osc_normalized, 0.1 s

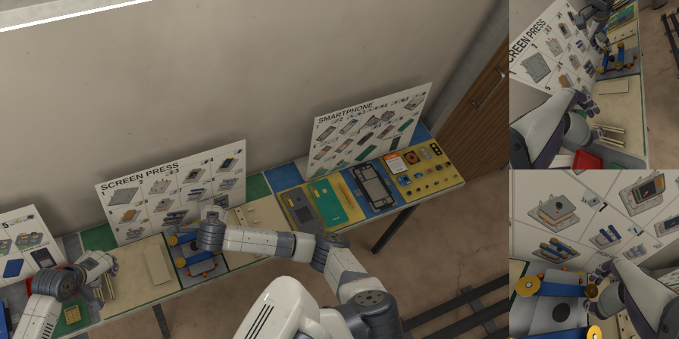R 539 -50 62, 0 0 -100, 91 -42 0, 37, tips 15 21 124, 24 73 126, 6 73 125, -10 40 65, -21 39 58. L 479 265 118, 0 0 -100, -57 82 0, 26, tips 15 -26 124, 24 -68 125, 7 -67 125, -10 -41 66, -21 -39 59. Base. Camera -12 158 1404, 44 -27 -86, -40 -91 8

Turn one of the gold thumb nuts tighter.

[0.000, 0.000, 0.013, 0.000, 0.000, 0.000, 0.23, 0.000, 0.000, 0.000, 0.000, 0.000, 0.000, 0.000, 0.000, 0.000, 0.000, 0.000, 0.000, -0.002, -0.001, 0.010, 0.000, 0.000, 0.000, 0.000, 0.000, 0.000, 0.46, 0.000, 0.000, 0.000, 0.000, 0.000, 0.000, 0.000, 0.000, 0.000, 0.000, 0.000, 0.000, 0.000, 0.000, 0.000, 0.000, 0.000, 0.000]
